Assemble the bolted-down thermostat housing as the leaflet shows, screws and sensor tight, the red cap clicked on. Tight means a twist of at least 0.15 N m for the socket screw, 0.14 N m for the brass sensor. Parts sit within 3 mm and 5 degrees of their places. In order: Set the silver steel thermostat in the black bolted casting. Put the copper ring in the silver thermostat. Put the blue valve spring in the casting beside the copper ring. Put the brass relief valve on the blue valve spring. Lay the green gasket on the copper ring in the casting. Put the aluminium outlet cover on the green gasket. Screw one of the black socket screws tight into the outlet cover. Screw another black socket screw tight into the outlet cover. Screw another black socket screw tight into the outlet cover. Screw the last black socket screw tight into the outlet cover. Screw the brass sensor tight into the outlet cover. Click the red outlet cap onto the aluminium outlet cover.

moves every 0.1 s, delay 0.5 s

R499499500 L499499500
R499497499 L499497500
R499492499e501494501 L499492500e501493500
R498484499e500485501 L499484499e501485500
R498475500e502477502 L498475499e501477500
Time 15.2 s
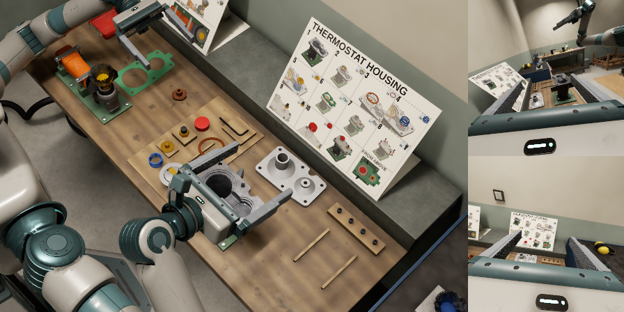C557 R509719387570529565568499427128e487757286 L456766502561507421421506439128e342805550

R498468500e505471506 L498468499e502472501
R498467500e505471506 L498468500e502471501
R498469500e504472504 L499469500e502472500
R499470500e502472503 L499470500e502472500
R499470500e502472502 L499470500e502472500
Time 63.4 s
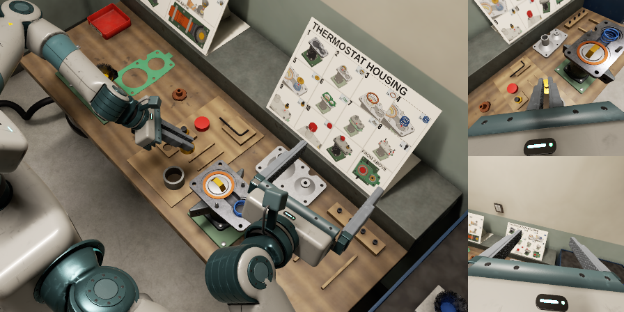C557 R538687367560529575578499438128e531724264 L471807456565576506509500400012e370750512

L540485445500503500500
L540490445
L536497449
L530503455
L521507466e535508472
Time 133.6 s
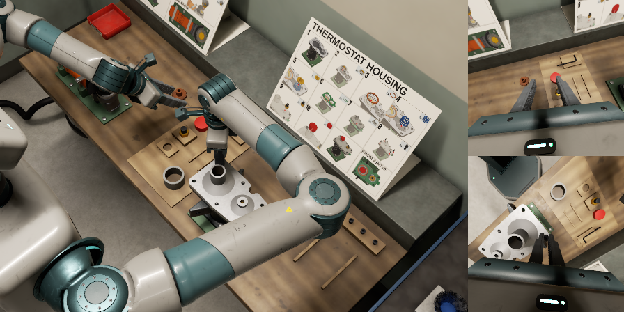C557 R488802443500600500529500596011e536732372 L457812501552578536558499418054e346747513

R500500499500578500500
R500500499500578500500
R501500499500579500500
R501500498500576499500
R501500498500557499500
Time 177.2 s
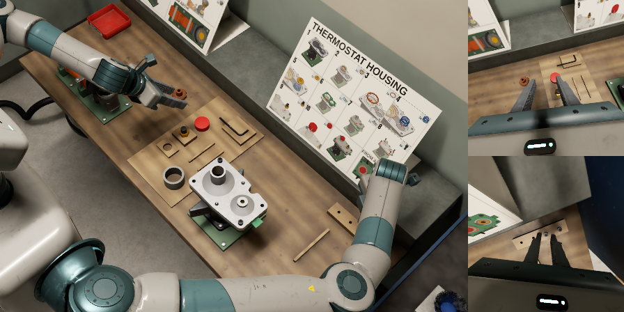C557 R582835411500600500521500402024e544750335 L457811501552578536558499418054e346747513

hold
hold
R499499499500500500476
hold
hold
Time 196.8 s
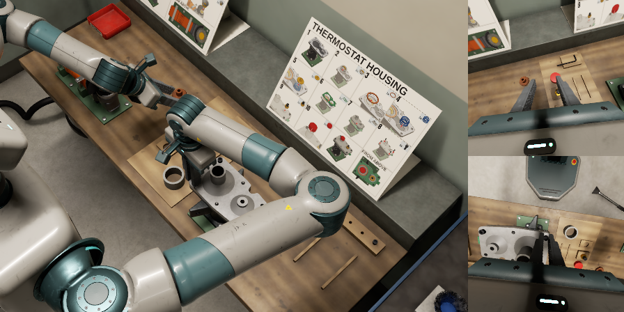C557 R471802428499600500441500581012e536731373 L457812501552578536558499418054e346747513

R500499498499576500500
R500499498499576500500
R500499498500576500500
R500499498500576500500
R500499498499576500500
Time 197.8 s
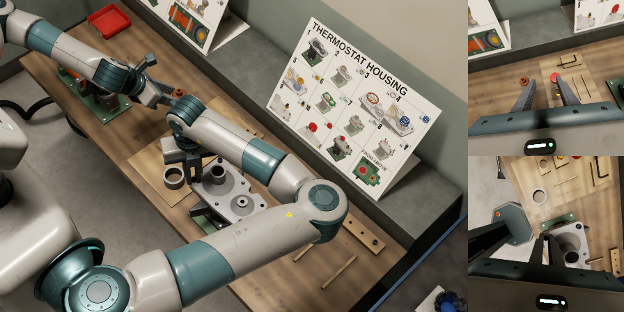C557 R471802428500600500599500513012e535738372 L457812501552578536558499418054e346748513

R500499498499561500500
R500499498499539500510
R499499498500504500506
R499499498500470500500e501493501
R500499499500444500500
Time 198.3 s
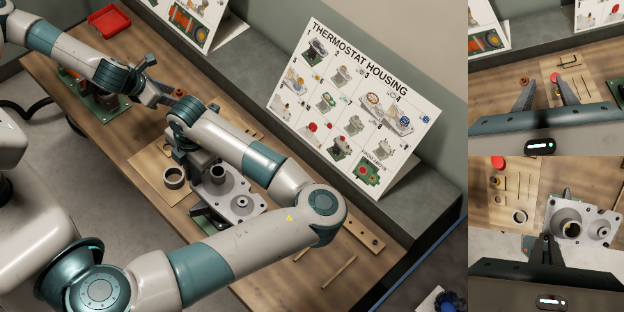C557 R471802428500600500561500421012e535741372 L457812501552578536558499418054e346747512

R500499499500431500500
R500499499501426500500
R500499498501425501500
R500499498501424501500
R500499498501424501500
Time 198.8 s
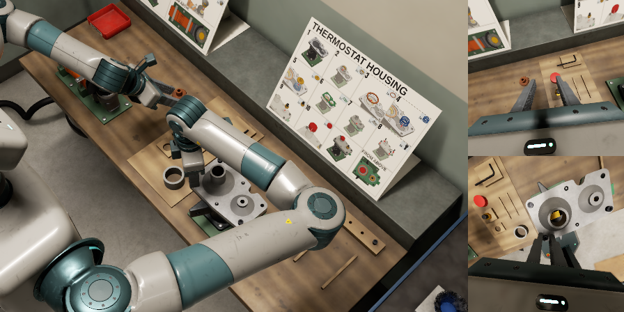C557 R471802428500600500524500403018e534743372 L457811501552578536558499418054e346747512

R500499498501424500500e501489501
R500499498501424500500
R500499499501424500500
R500499499500424500500
R500499499500424500500
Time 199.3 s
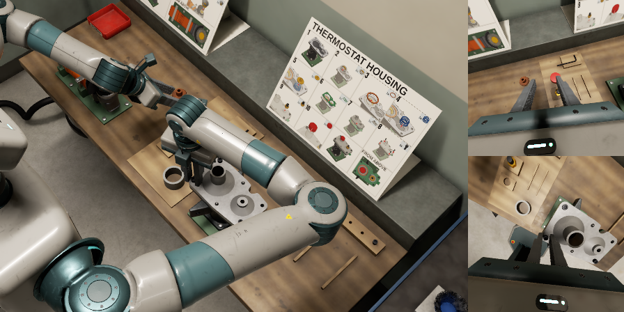C557 R471802428500600500594500466018e535739372 L457812501552578536558499418054e346747512

R500499499500424500500
R500499499501424501500e501492499
R500499498501425501500
R500499498501425501500
R500499498500424500500
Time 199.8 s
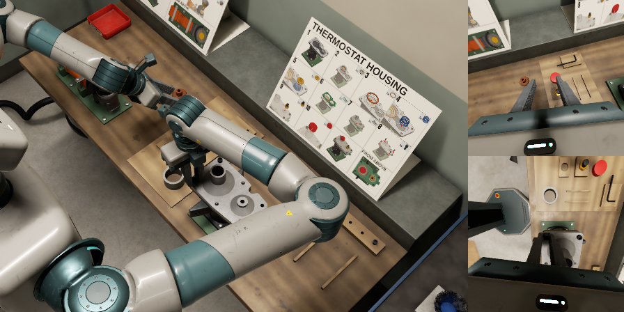C557 R471802428500600500570500571018e535735373 L457812501552578536558499418054e346748513

R500499498500424500500
R500499499500424500500
R499499499501424500500
R499499499501424500500e500493501
R500499498501424500500
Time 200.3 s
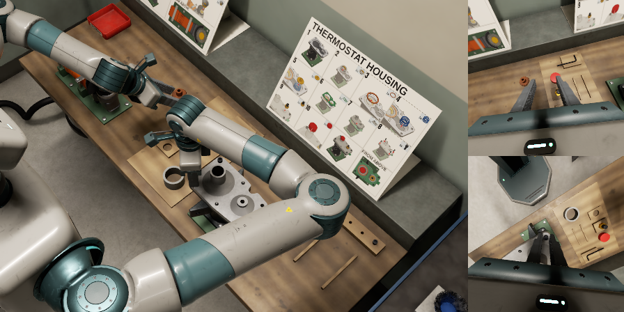C557 R471802428500600500485500599018e536732372 L457812501552578536558499418054e346747512

R500499498500424500500
R500500498500424500500
R500499499500435500500
R500499499501457500500
R500499499501478500500
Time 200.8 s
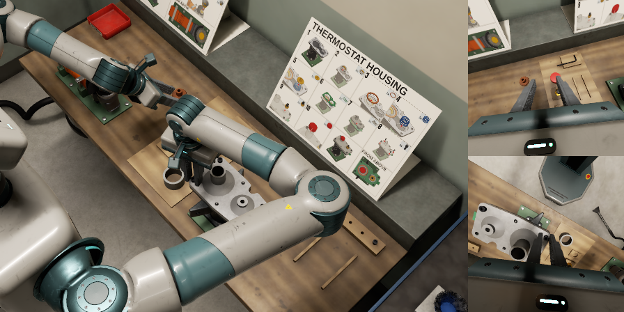C557 R471802428500600500404500527018e536729373 L457812501552578536558499418054e346747512

hold
hold
hold
hold
R500499498500523500482e500499500
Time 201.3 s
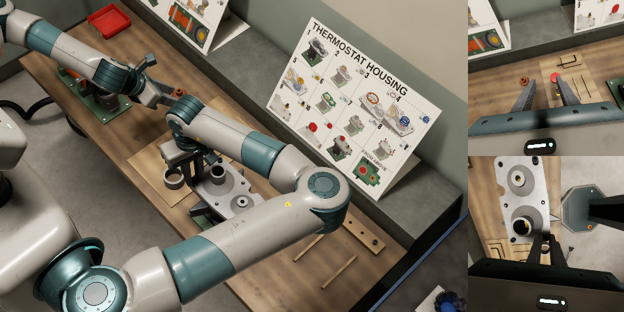C557 R471802428500600500415500447018e535728373 L457812501552578536558499418054e346747512

R500499498499546500500
R500499498499565500500
R500499498499573500500
R500499498500575500500
R500499498500576500500
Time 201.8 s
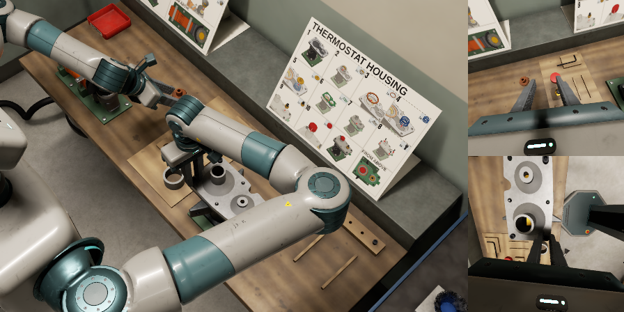C557 R471802428500600500419500441018e536728373 L457812501552578536558499418054e346747512

R500499498500576500500
R500499498500576500500e500505499
R500499498499576500500
R500499498499576500500
R500499498499576500500
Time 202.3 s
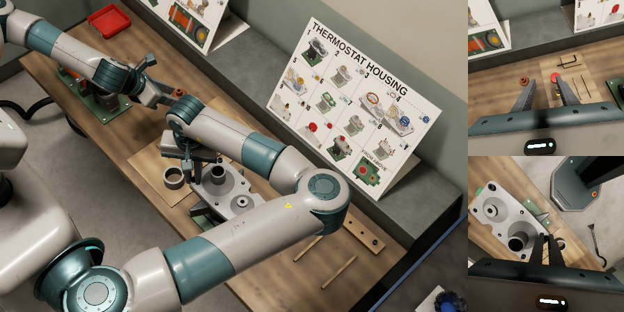C557 R471802428500600500403500525012e536729373 L457812501552578536558499418054e346747513

R500499498499576500500
R500499498500576500500
R500499498500576500500
R500499498499575500500e499506500
R500499498499575500500
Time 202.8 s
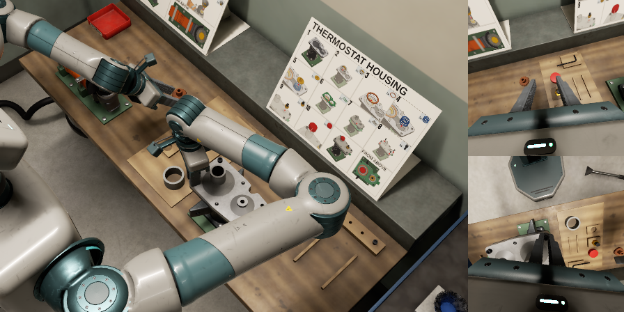C557 R471802428500600500472500596012e536732373 L457812501552578536558499418054e346747513

R500499498499576500500
R500499498499576499500
R500499498499576499500
R500499498499576499500
R500499498500576499500
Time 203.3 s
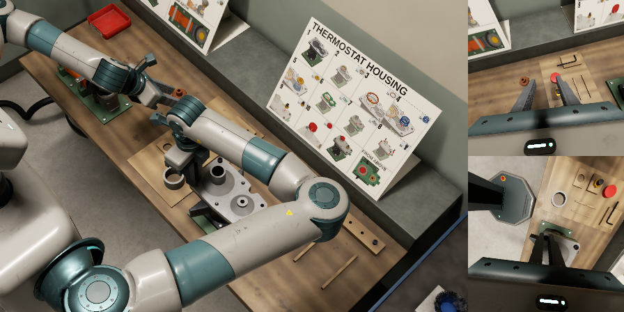C557 R471802428499600500569500573012e535735372 L457812501552578536558499418054e346747513

R500499498500576500500e499507499
R500498498500576500500
R500498498499576500500
R500498498499574500500
R500498498499557500500
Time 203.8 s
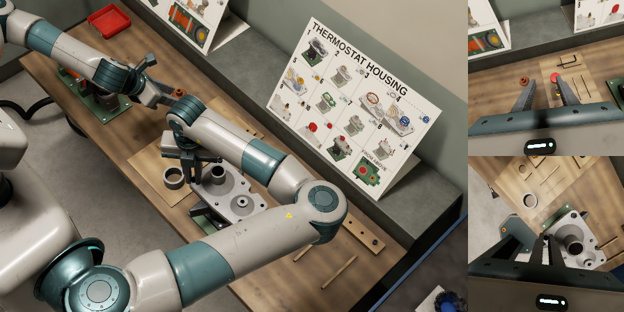C557 R471802428500600500597500478012e535738372 L457812501552578536558499418054e346747513

R500498498500533499510
R500498498500497500506
R500499498500464500500
R500500498500440500500
R500500499500429500500
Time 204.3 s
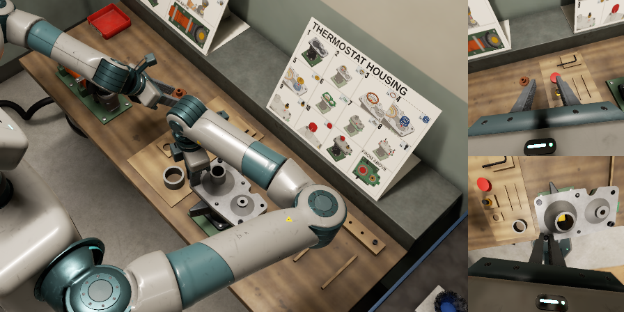C557 R471802428499600500524500403012e535742372 L457812501552578536558499418054e346748513

R499499499501426500500e502490500
R500499499501425501500
R500499498501424501500
R500499498501424501500
R500499498501424500500
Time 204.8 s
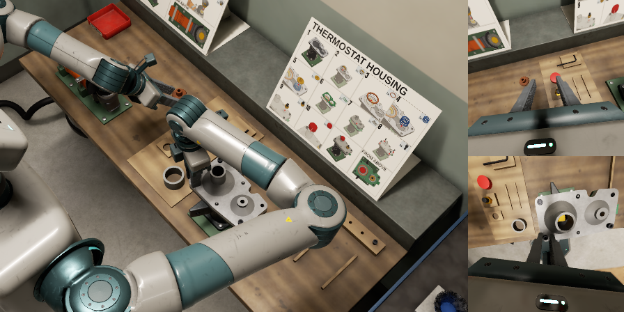C557 R471802428500600500552500414018e535742372 L457812501552578536558499418054e346747513

R500499499501424500500e501489501
R500499499501424500500
R500499499500424500500
R500499498500424500500
R500499498500424500500
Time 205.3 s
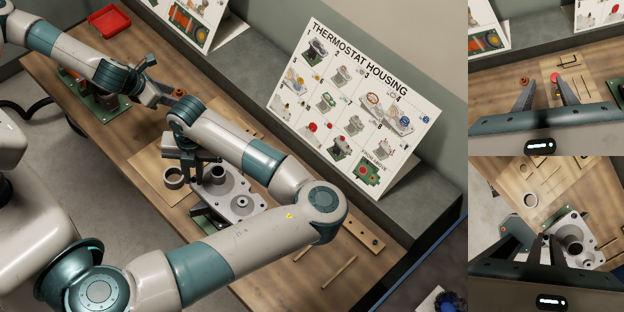C557 R471802428500600500600500500018e535738372 L457812501552578536558499418054e346747512

R500499498501424501500
R499499499501425501500
R500499499501425501500e501493499
R500499499500424500500
R500499498500424500500
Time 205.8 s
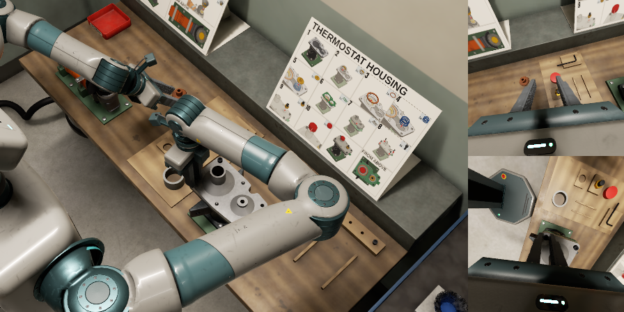C557 R471802428500600500550500586018e535734373 L457812501552578536558499418054e346747513

R500499498500424500500
R500499498501424500500
R500499499501424500500e500492501
R500500498501424500500
R500499499500424500500
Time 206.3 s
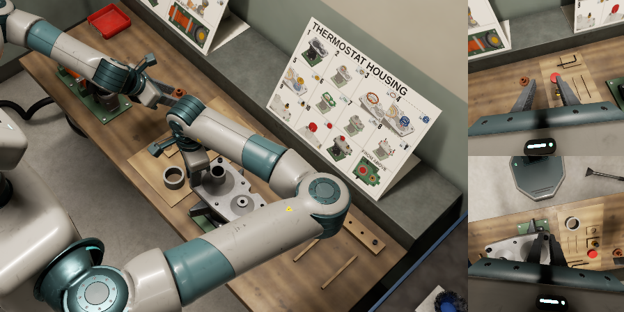C557 R471802428500600500442500582018e535731373 L457812501552578536558499418054e346747512

R500499499500425500500
R500499499500439500500
R500499498501461500482
R500499498500496500500
R500499498500531500500
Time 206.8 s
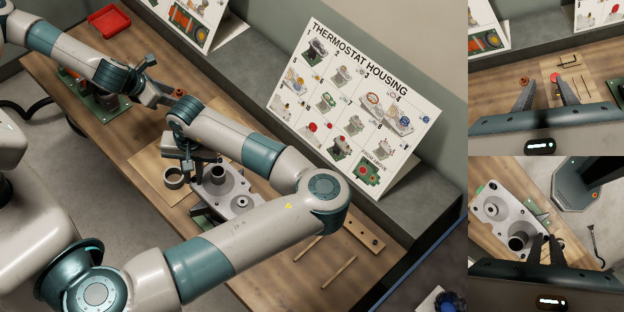C557 R471802428500600500400500492018e536728373 L457812501552578536558499418054e346748513

R500499498500557500500e500504499
R500499498500571500500
R500499498500576500500
R500499498499578500500e500504500
R500499498499578500500
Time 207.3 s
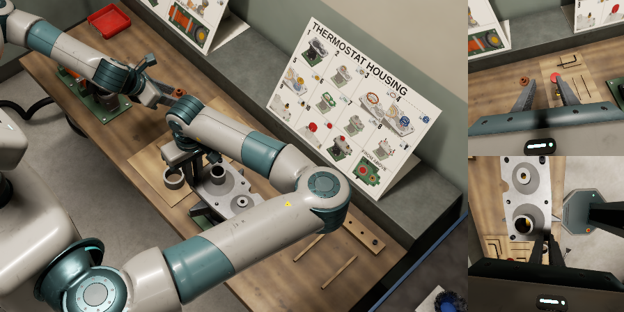C557 R471802428500600500415500447012e536727373 L457812501552578536558499418054e346748513

R500499498499578500500
R500499498500578500500
R500499498500578500500
R500499498499578500500
R500499498499578500500
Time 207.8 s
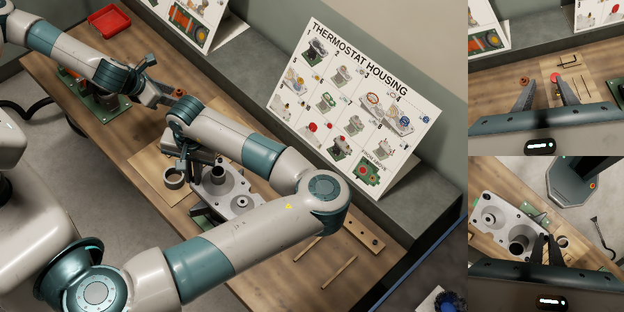C557 R471802428500600500413500549012e536729373 L457812501552578536558499418054e346748513

R500499498499578500500
R500499498499578499500
R500499498499578499500
R500499498499578500500
R500499498500578500500
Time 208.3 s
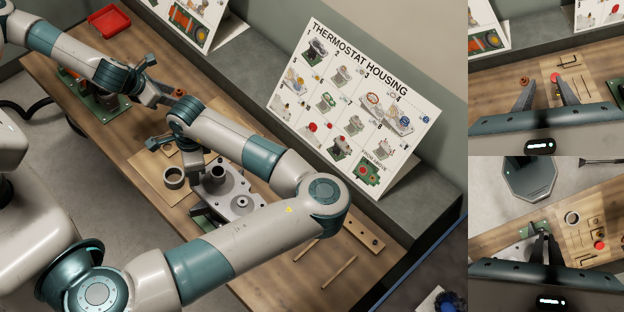C557 R471802428499600500500500600012e536733373 L457812501552578536558499418054e346748513

R500499498500578500500e500506498
R500499498500577499500
R500499498499561500500
R500499498499538500500
hold
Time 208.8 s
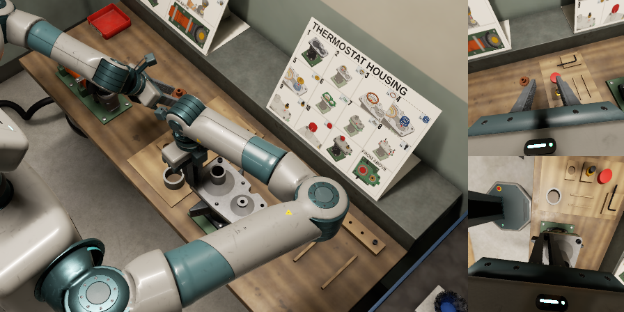C557 R471802428500600500588500548012e535736372 L457812501552578536558499418054e346748513

hold
hold
hold
R500499498500521499500
R500499498500543499500
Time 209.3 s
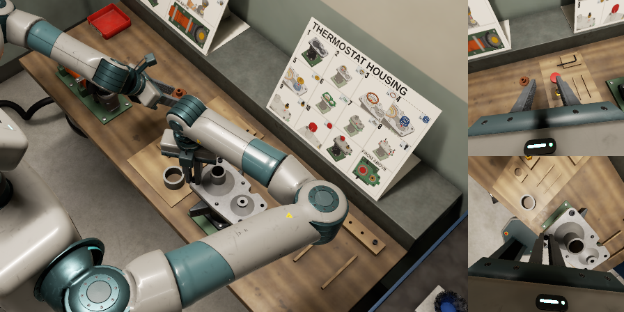C557 R471802428499600500597501477012e535738372 L457812501552578536558499418054e346748513

R500499498500561499500
R500499498500565500500
R500499498499549500500
R500499498499529500500
hold
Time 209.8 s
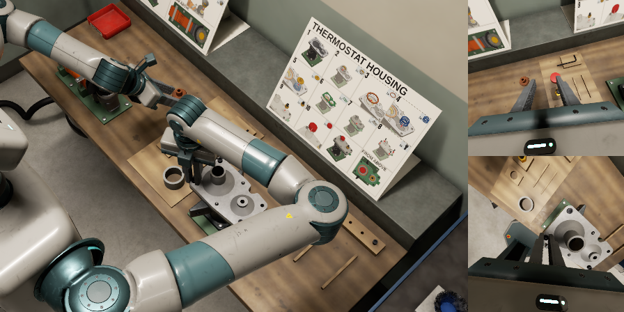C557 R471802428500600500594500465012e535738372 L457812501552578536558499418054e346748513

hold
hold
hold
R500499498500523500500
R500499498500542500500
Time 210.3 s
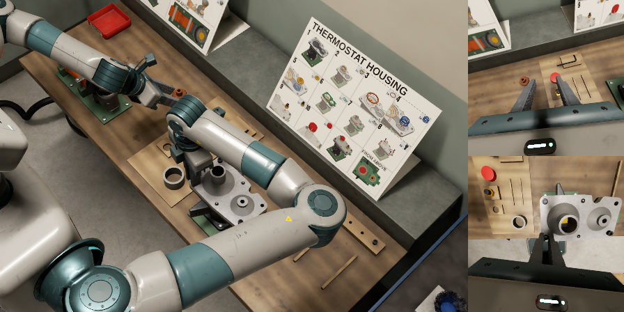C557 R471802428499600500552500415012e535741372 L457812501552578536558499418054e346748513

R500499498500542500500
hold
hold
hold
hold
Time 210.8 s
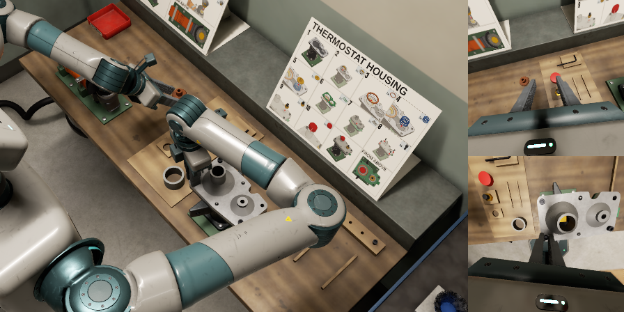C557 R471802428499600500534500406012e535742372 L457812501552578536558499418054e346748513

hold
R500499498500523499500
R500499498500542499500e499504500
R500499498500542499500
R500499498500528500500
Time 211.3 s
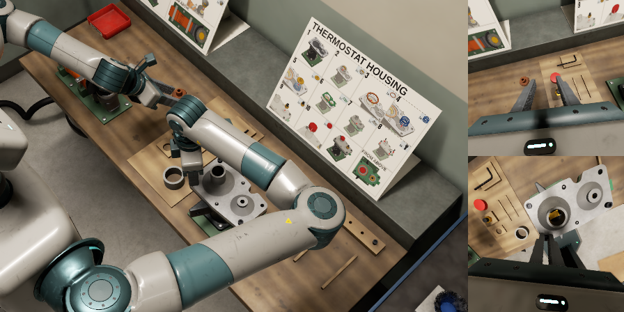C557 R471802428499600500512500401011e534743372 L457812501552578536558499418054e346748513

hold
hold
hold
hold
R500500498499500500510
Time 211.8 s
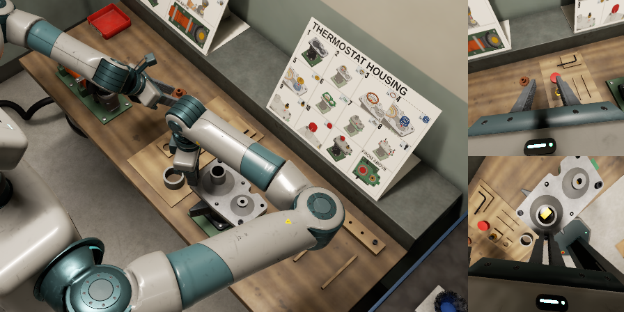C557 R471802428500600501475501403012e534744372 L457812501552578536558499418054e346747513

R500500498499500500506
hold
hold
R500492499
R501479499501499500500
R506463498501496500500
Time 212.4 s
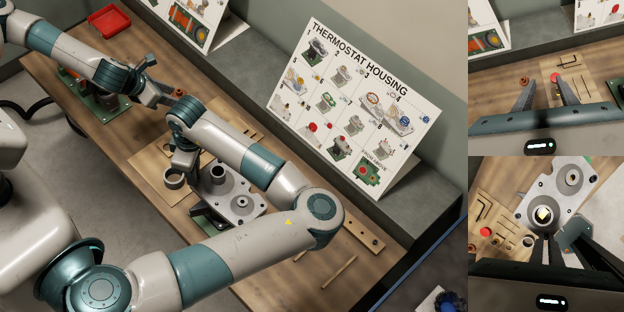C557 R471802428500600500471500404021e534744372 L457812501552578536558499418054e346747512

R516450498501492500500e510463493
R531452496500489500500e517451480
R548465494500487500500e522458465
R561484492500485500500
R568500489500484501500
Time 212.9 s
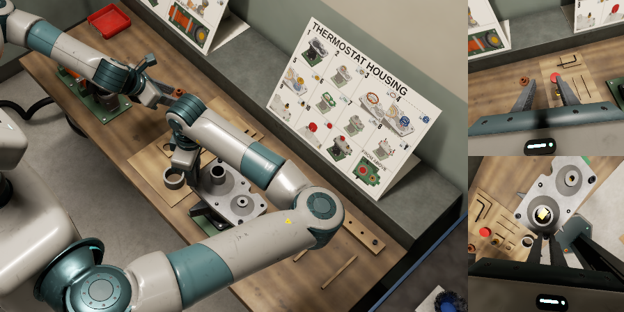C557 R471800428500600500471500404018e534743372 L457812501552578536558499418054e346747512

R570511488500483500503
R569518487500483500500
R568522487500484499500
R567524486500484499500
R567526486501485499500
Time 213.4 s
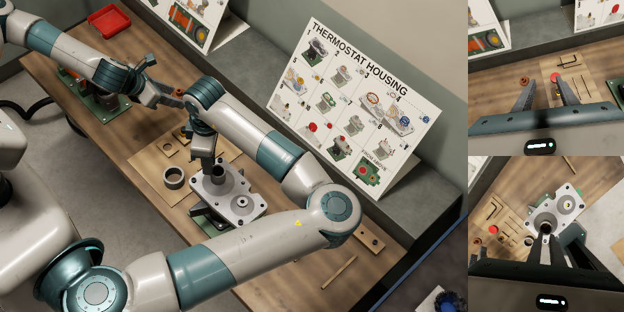C557 R487785427500600500488500401018e542728360 L457812501552578536558499418054e346748513

R566527485501487499500
R567528485501490499503e504509469
R566528485e503508471
R566528485e502507476
R564529484
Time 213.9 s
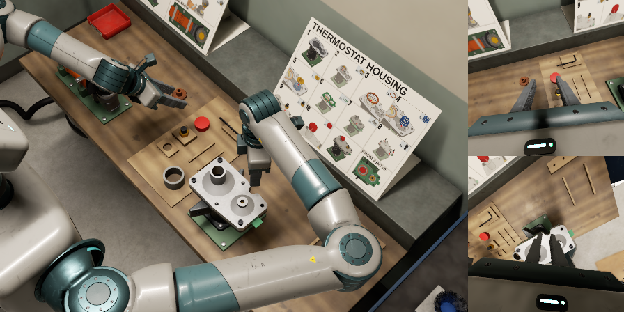C557 R511792422499600500508500400021e546732345 L457811501552578536558499418054e346748513

R564530484
R564530484
R564530484
R563531483
R563532483
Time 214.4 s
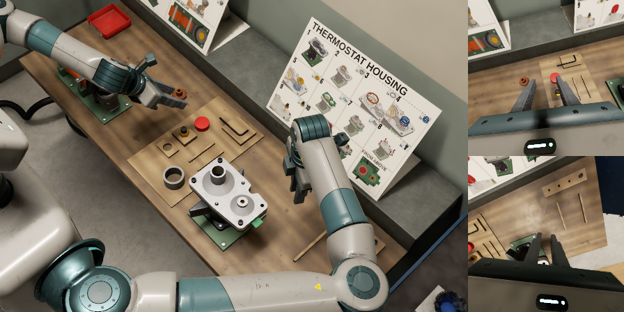C557 R538803416499600500521500402024e547736331 L457811501552578536558499418054e346747513

R562533483
R558533485
R551532487
R539529490
R526524493
